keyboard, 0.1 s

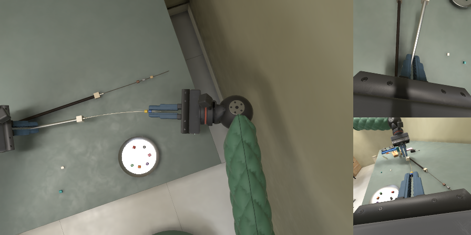R -55 820 82, -100 10 2, 2 0 100, 7. L -381 853 41, 48 87 8, 17 0 -98, 7. Camera 1677, 1 100 8, 100 -1 0

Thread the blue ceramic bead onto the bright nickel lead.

R> a1 z6 L> x7
